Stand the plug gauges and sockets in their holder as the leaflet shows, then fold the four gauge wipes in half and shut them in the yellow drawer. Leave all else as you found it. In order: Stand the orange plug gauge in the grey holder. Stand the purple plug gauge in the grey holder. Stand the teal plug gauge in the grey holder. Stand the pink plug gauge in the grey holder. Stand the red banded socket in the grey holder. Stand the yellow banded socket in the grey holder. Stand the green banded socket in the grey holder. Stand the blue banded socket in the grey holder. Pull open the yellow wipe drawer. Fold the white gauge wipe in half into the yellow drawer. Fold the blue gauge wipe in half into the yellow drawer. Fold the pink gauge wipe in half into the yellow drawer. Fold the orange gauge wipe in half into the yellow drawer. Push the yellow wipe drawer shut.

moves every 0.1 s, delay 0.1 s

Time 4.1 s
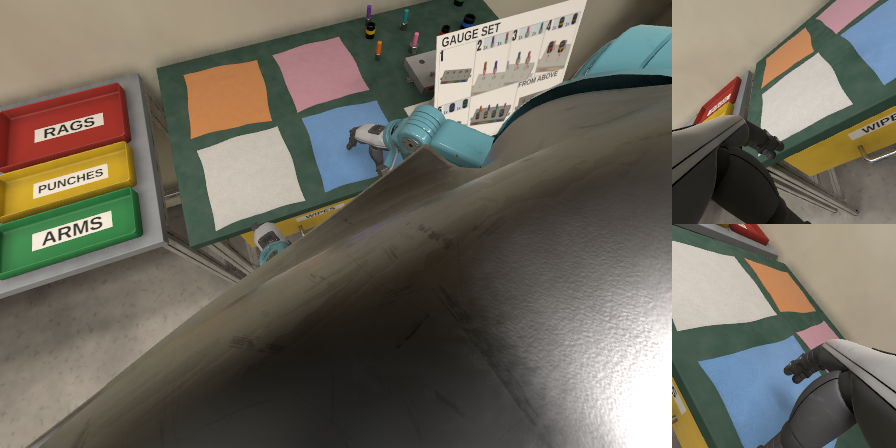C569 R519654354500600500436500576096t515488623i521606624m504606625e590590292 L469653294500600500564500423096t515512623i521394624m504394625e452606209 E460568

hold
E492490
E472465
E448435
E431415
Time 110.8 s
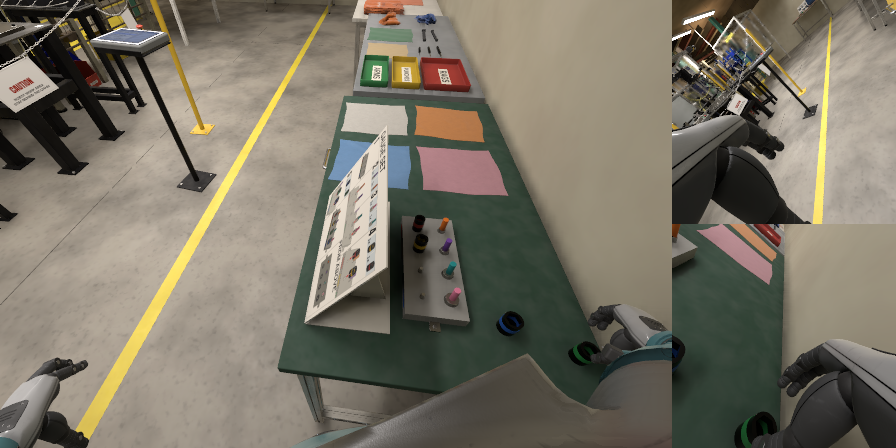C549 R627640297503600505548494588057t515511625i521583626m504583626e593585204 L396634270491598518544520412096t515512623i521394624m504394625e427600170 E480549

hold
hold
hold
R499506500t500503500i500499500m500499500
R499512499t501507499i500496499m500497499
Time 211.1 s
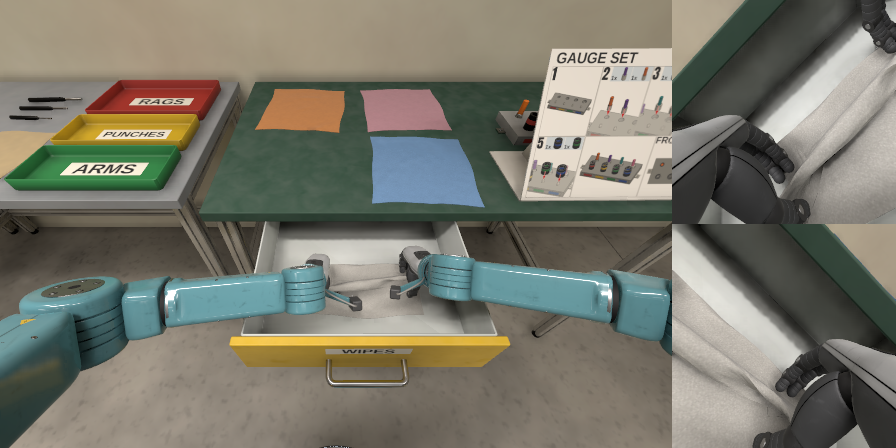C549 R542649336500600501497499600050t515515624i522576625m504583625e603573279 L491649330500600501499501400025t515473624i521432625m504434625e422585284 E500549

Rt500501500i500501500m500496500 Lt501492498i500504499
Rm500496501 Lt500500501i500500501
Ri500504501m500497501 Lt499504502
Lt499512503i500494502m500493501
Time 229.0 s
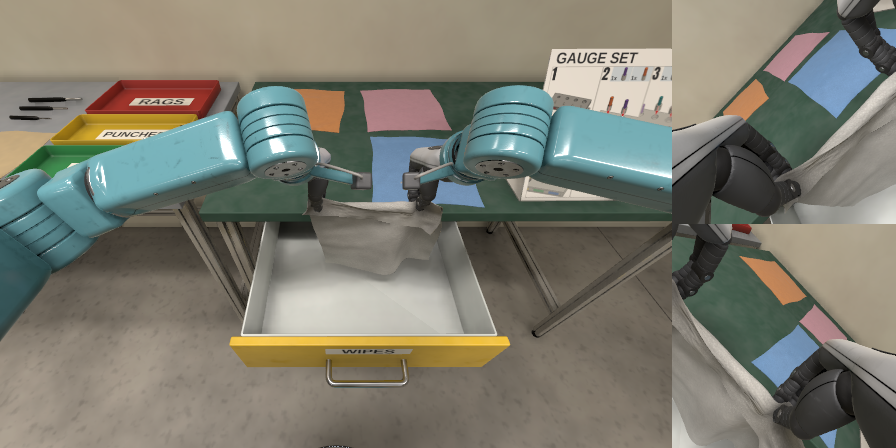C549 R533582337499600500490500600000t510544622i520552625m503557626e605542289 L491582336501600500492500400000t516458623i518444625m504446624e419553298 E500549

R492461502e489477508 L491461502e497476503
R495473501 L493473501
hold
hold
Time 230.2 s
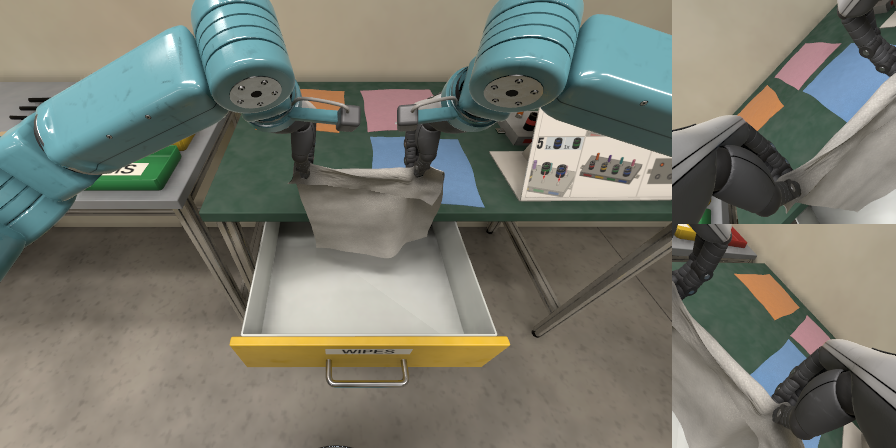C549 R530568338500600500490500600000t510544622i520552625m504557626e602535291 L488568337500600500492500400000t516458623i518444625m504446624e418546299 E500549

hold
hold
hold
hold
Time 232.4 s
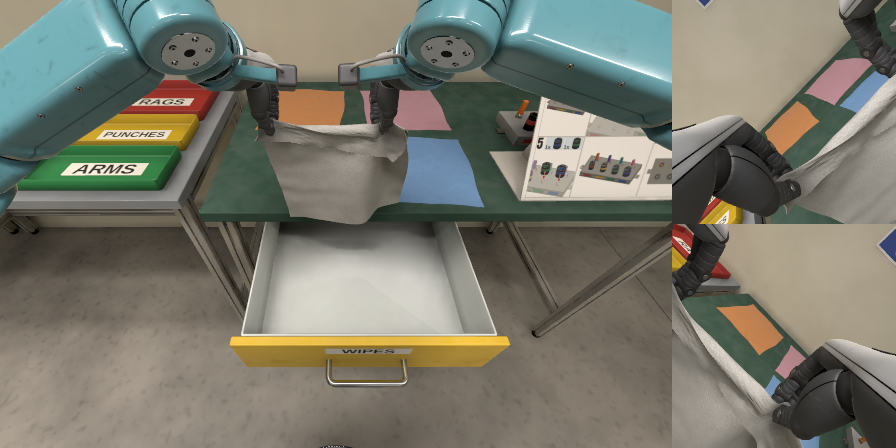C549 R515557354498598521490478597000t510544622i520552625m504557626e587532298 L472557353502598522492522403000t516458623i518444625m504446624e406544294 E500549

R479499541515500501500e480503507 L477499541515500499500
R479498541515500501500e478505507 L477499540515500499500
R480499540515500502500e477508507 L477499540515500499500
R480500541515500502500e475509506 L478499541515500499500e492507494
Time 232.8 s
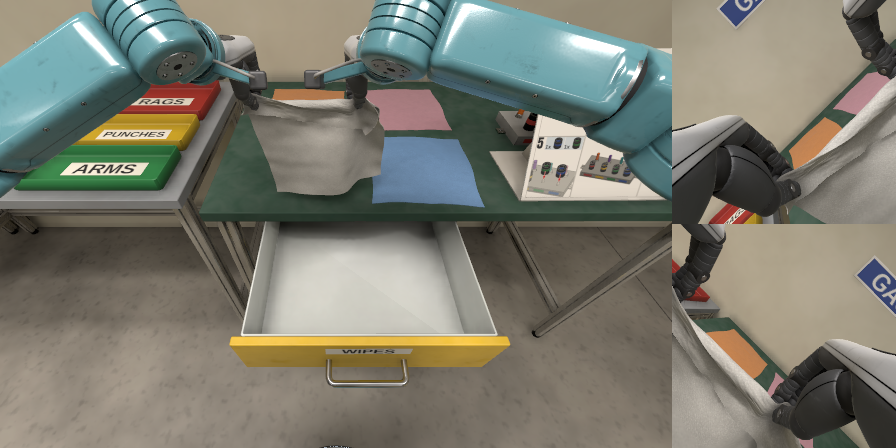C549 R506555371496592540491460591000t510544622i520551625m504557626e577532301 L463555370503591540492541409000t516458623i518444625m504446623e402547291 E500549

R481501540515500502500e474510505 L479500541514499499500e495507496
R488503538513500501500e480510503 L486502538513499499500
R496506536512500501500 L494504535512500499500
R501507534512500501500t508523489 L499505534512500499500
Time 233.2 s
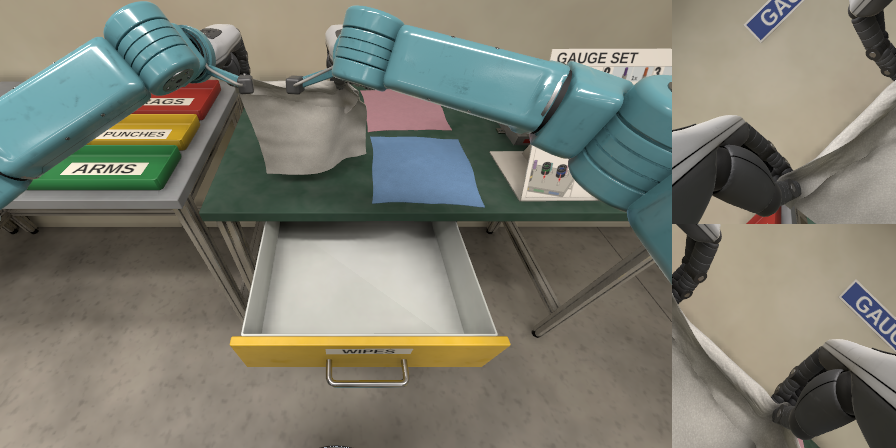C549 R500555387495583556492444583000t510544622i520551625m504557626e568536303 L458555387504583556494556418000t516458623i518444625m504447623e402550291 E500549

R501508533512500501500 L499506534511500499500
R501509534511500501500 L499505534511500499500
R501509535511500501500 L499505534511500499500
R501509534511500501500 L500505534512500500500
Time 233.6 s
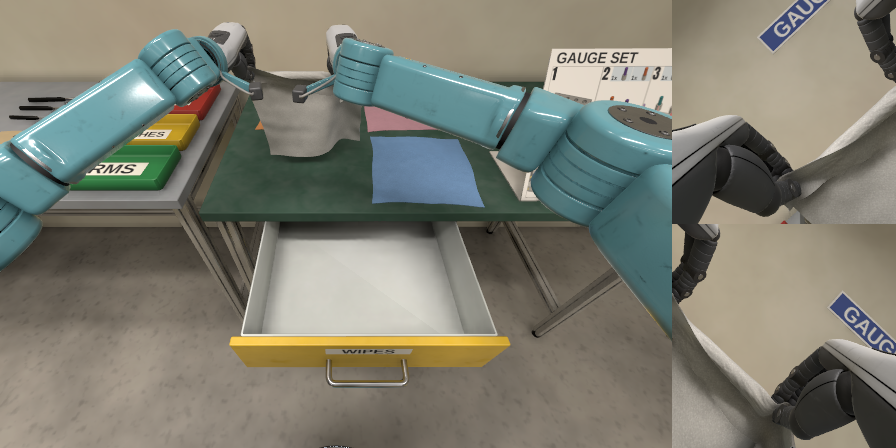C549 R500558402494573568493432573000t510544622i520551625m504557626e560542303 L457556401506573568495568427000t516458623i518444625m504447623e410554294 E500549

R501509531511500501500 L499507531511500500500
R501514519 L500511519507500500500
R501519506503499500500 L500514506
R502521499e500509500 L500515499
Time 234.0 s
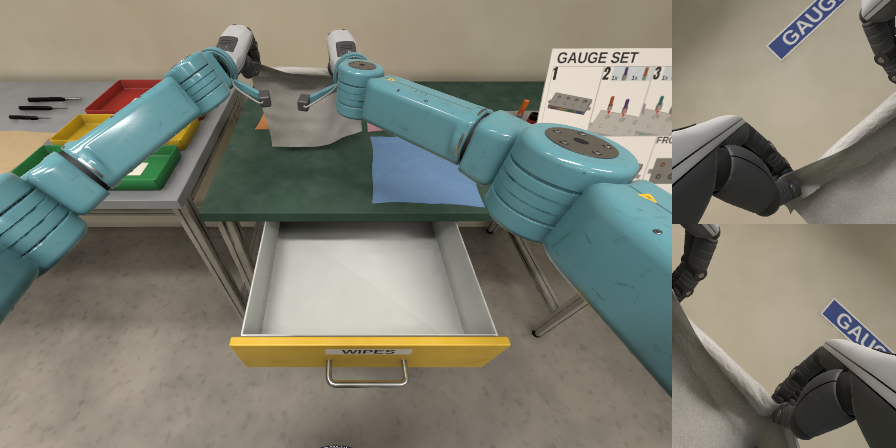C549 R500562410493567574494425566000t510544622i520551625m504557626e552546302 L457560410506566575495575434000t516458623i518444625m504447623e416558296 E500549

R502521497500500499500 L499516497500500500500
R501520492496500499500 L499518491496500500500e492504496
R501521486492500499500 L499520485492500501500
R502519482489500499500 L500519481489500501500
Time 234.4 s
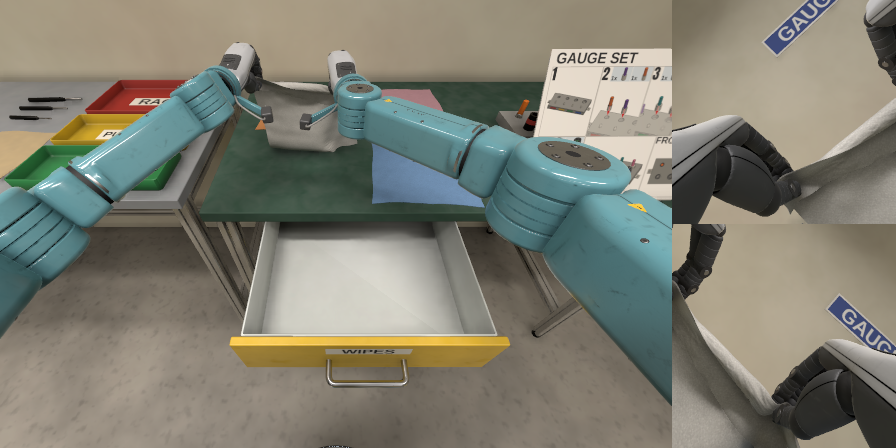C549 R500570407493570571493429570000t510544622i520551625m504557626e555549302 L457567406506570571495571430000t516458623i518444625m504447623e414560294 E500549

R502520481488500499500 L500520480488500501500
R501520481488500498500 L499520480488500501500
R501520481488500498500 L499521480489500501500
R501520481488500499500 L499520480489500501500
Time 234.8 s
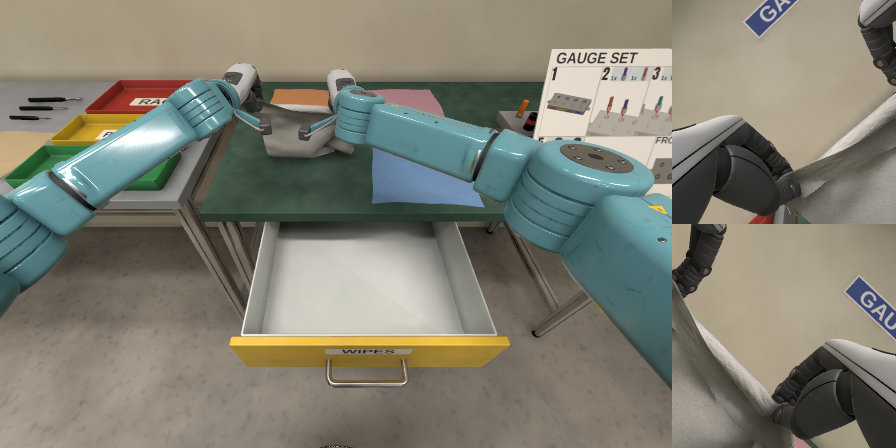C549 R500578399494581559492441580000t510544622i520551625m504557626e560550302 L457575398505580559494559420000t516458623i518444625m504447623e409560292 E500549

R501521482489500499500 L500520480488500501500
R501521482489500498500e507500500 L500521480488500501500
R501519482488500498500e506498500 L500521480488501502500e492497497
R501516484489500499500e505499500 L500517482489500501500
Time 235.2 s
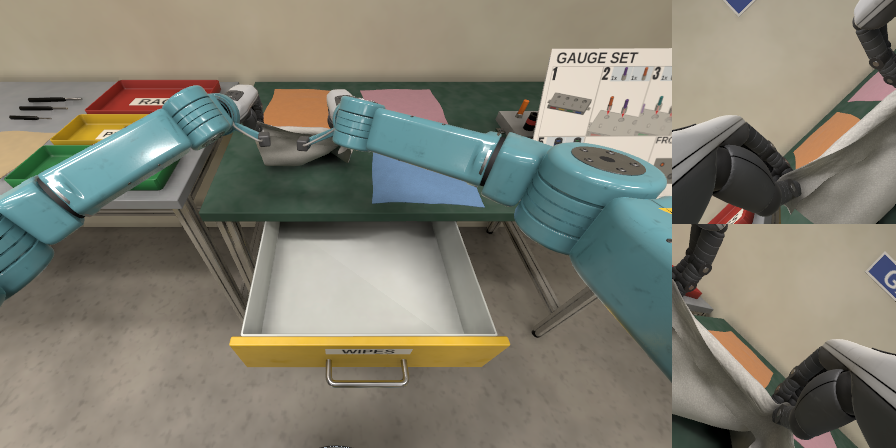C549 R500586391496589545492454589000t510544622i520551625m504557626e563550302 L458584389504589545493546411000t516457623i518444625m504447623e406560290 E500549

R501513485490500499500 L499513484490500501500
R501512486490500499500 L500513485490500501500
R501511487490500499500 L500512486490500501500
R501511487490500499500 L500512486490500501500
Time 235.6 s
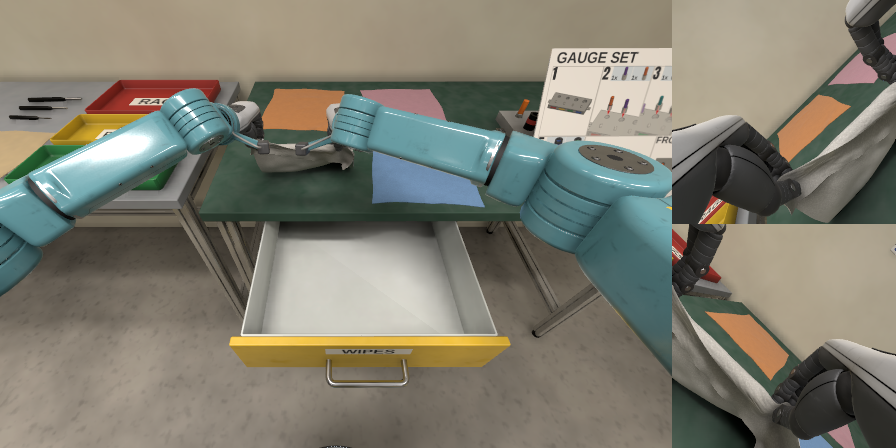C549 R500591384497594533491467594000t510544622i520551625m504557626e564550302 L458589382503594533493533406000t516457623i518444625m504447623e404559290 E500549

R501511487491500499500 L499512486491500501500
R500510487491500499500 L499512486491500501500
R501510487491500499500 L499512485490500501500
R501510487491500499500 L500512485490500501500
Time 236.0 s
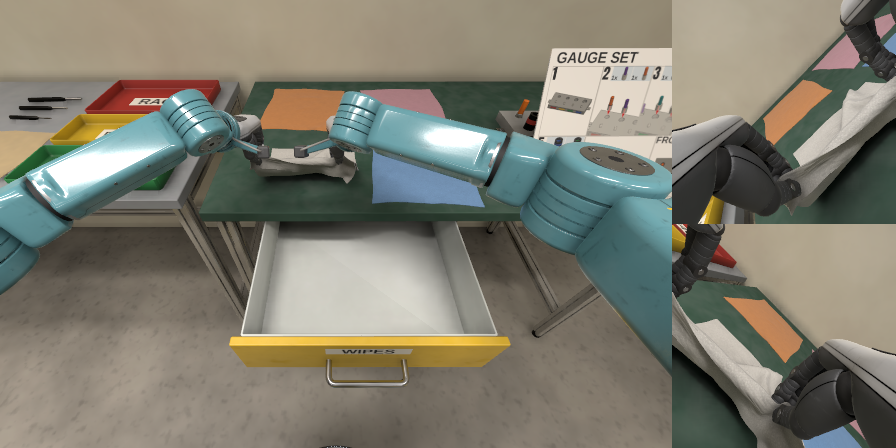C549 R500595378498598520491480597000t510544622i520551625m504557626e564550302 L458594376502598520493520402000t516457623i518444625m504447623e404559290 E500549

R501510487491500499500 L500512485491500501500
R500507486492500499500 L500509484492500501500
R500504484493500499500 L499506483493500501500
R501503483494500499500 L499505482494500500500e493497497
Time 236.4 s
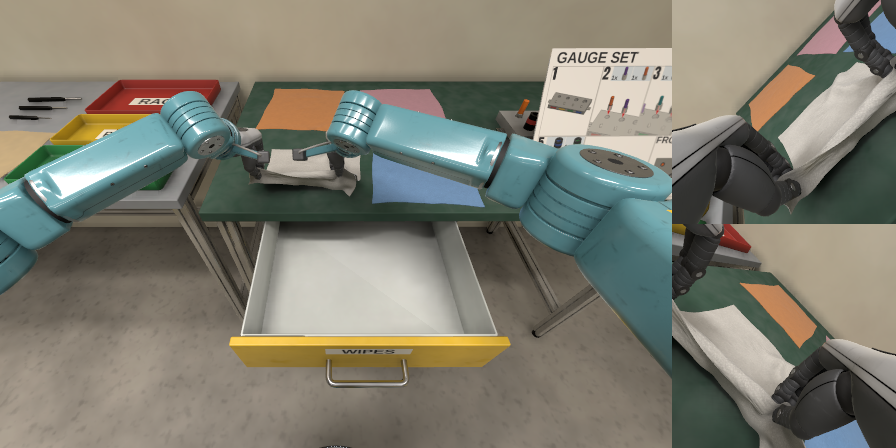C549 R500598372499600509491491599000t510544622i521551625m504557626e564551302 L458598369501600509492509401000t516457623i518444625m504447623e403559289 E500549

R501503483494500499500 L500505481494500500500
R500503483494500499500e505498499 L500505481494500501500
R500502484495500499500e504496500 L499504483494500501500
R501501490497500500500 L499503489
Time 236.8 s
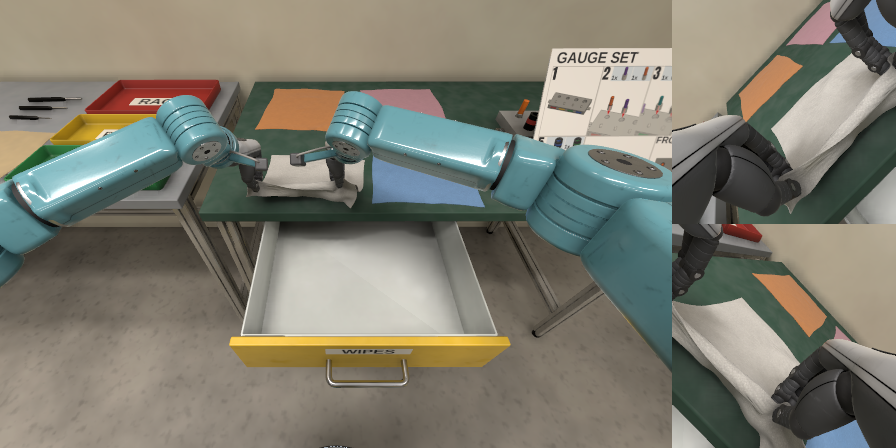C549 R500600364500600501491499600000t510544622i521551625m504557626e566550302 L458599361500600501492501400000t516457623i518443625m504446623e401559288 E500549

hold
hold
hold
hold
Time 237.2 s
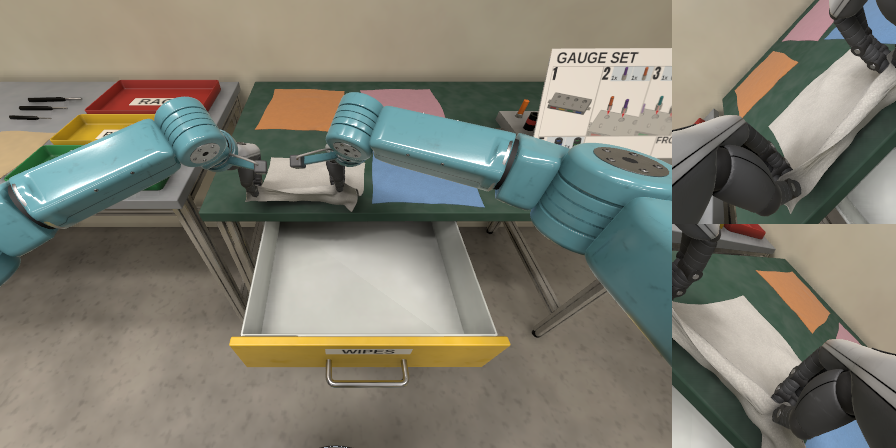C549 R500600363500600500491500600000t510544622i521551625m504557626e567550302 L458600360500600500492500400000t516457623i518443625m504447623e400559288 E500549

hold
R500503498 L500504497
R500507494 L500507494
R501509492 L499510493
R501509493 L499510493
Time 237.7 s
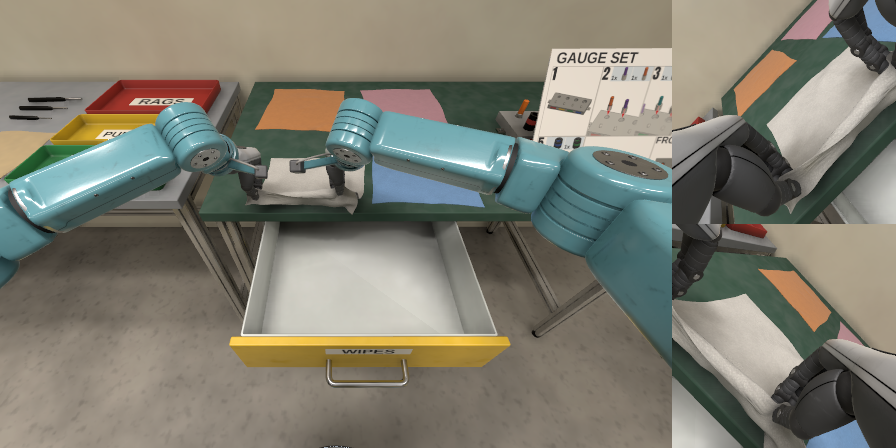C549 R500602361500600500491500600000t510544622i521551625m504557626e568552302 L458602358500600500492500400000t516457623i518443625m504447623e399560287 E500549

R500511495 L499512495
R500514498 L500514497
R501514499 L500515499
R501513499t508522490 L500513499t502478489
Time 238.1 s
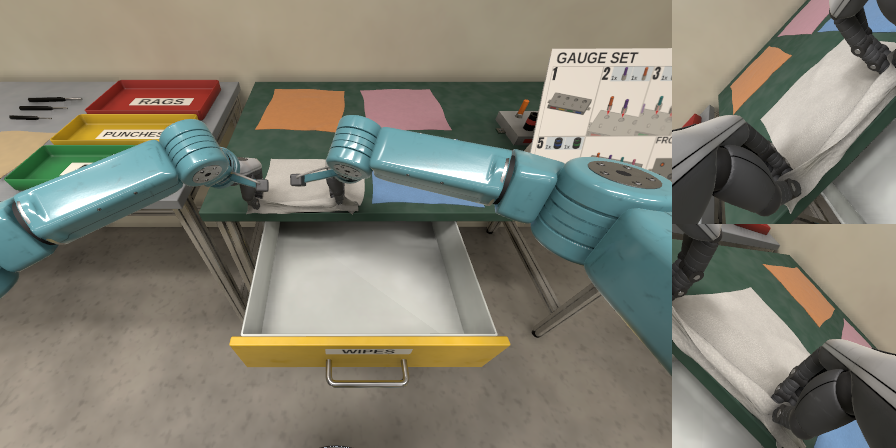C549 R500607360500600500491500600000t510544622i521551625m504557626e568554301 L458607357500600500492500400000t516457623i518443625m504446623e399563285 E500549

R501509497t507515494i499489495m501493496 L500509498t501485494i502513495m500503499
R501504496t506503499i500498498m501497498 L499504497t500498499i502505499m500498501
R501501496t505488502i501510500m500505499 L499501497t499512501i502493500m500490501
R500501496t506491502i501505500m500500499 L500500497t498508501i501498500m500495501
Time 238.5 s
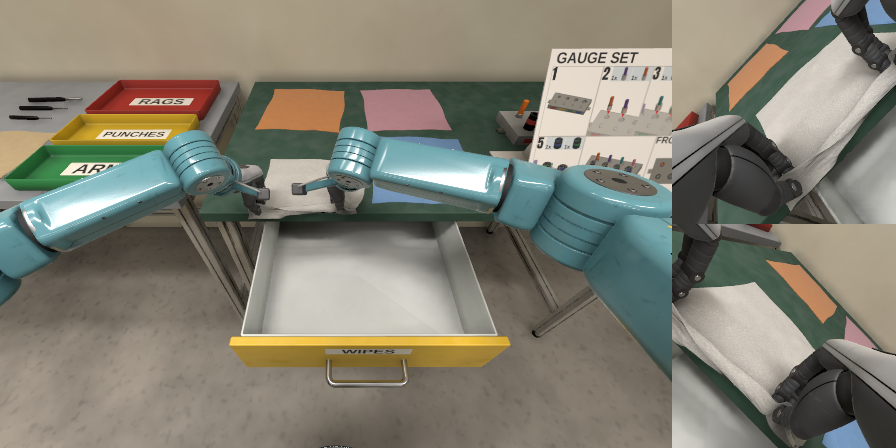C549 R501609358500600500491500600000t512542623i521555625m504558625e569556301 L458609355500600500493500400002t517460623i521443625m504443624e399564284 E500549

R499500497t505486502i500510501m500506500 L501500497t498513501i501491500m500492501
R499500497t501494501i500504501m500503501 L501500497t499505501i500497500m500497501
R500500497t500492500i500508500m500508500 L500500498t500508500i500492500m500492500
R500500496t499498500i500502500m500502500 L500500498t500502500i500498500m500498500
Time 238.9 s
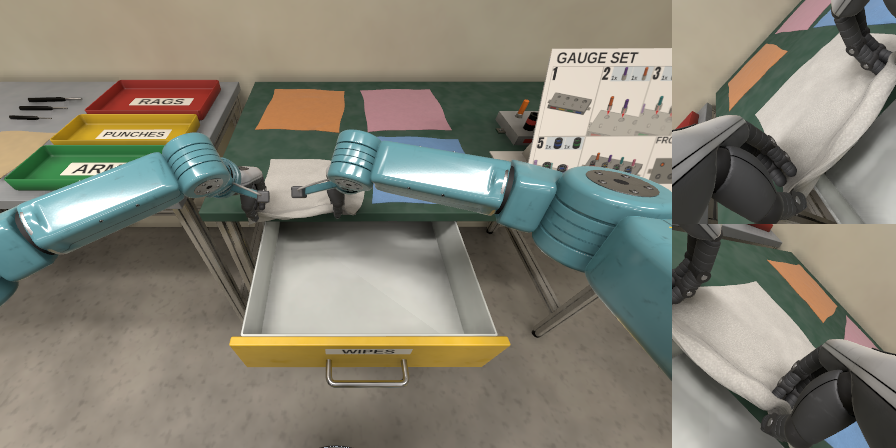C549 R501609357500600500491500600018t516530624i521563625m504563625e569556300 L458609354500600500492500400021t515471624i521436625m504435625e398564284 E500549

R499500496t499494500i500506500m500506500 L500500498t500507500i500493500m500493500
R499500497t499498500i500502500m500502500 L500500497t500502500i500498500m500498500
R500500497t500493500i500507500m500507500 L500500497t500507500i500493500m500493500
R500500496t500498500i500502500m500502500 L500500498t500502500i500498500m500498500
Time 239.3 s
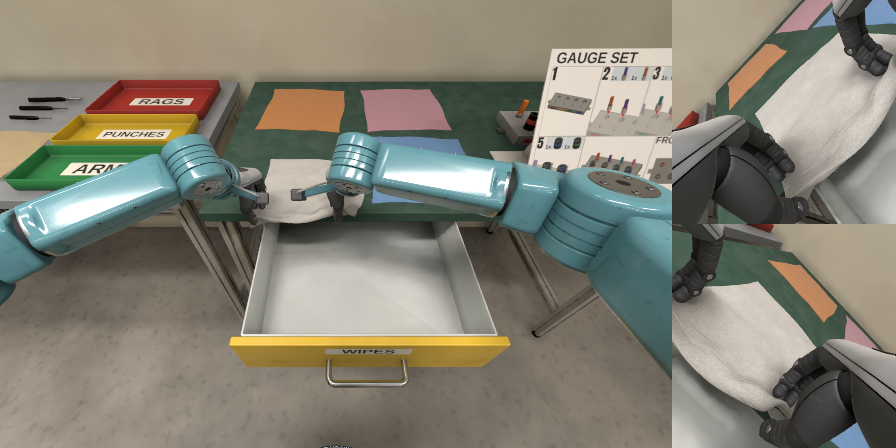C549 R500609356500600500491500600028t515525624i521568625m504568625e570556300 L458609353500600500492500400031t515476624i521430625m504430625e398564284 E500549

R500500496t500494500i500506500m500506500 L500500498t500507500i500493500m500493500
R500500497t500498500i500502500m500502500 L500500498t500503500i500498500m500498500
R500500497t500493500i500507500m500507500 L500500497t500507500i500493500m500493500
R500500497t500489500i500511500m500511500 Lt500511500i500490500m500490500
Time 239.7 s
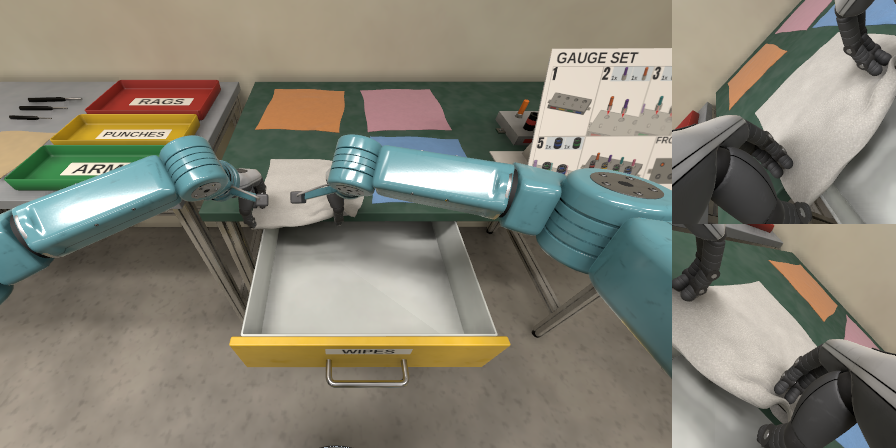C549 R500609354500600500491500600038t515520624i521574625m504574625e570556300 L458609352500600500492500400043t515482624i521424625m504424625e397564283 E500549

Rt500484500i500515500m500515500 Lt500514500i500486500m500486500
Rm500512500 L500500499m500490500
Ri500506500
hold
